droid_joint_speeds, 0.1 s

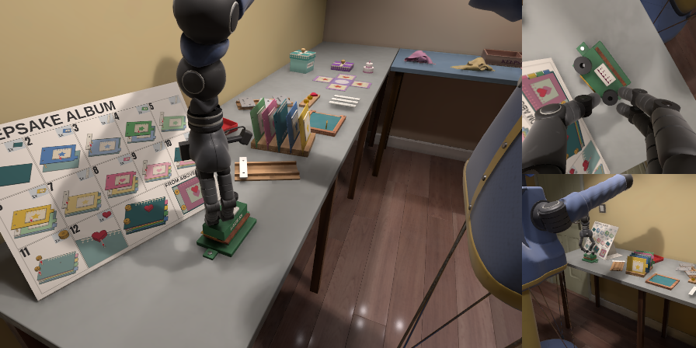R joints 109 7 -114 112 -64 10 55, 609 117 97, 0 0 -100, -75 66 0, 27, tips 0 -26 176, 15 24 178, -15 24 178. Torso joints 661. Base. Camera 303 552 509, 36 -77 -54, -90 -43 1

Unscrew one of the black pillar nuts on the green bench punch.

[-0.19, 0.11, 0.22, -0.03, -0.22, -0.03, 1.73, 0.82, 0.000, 0.000, 0.000, 0.000, 0.000, 0.000, 0.000, 0.000, 0.000, 0.000, 0.000, 0.000, 0.00]
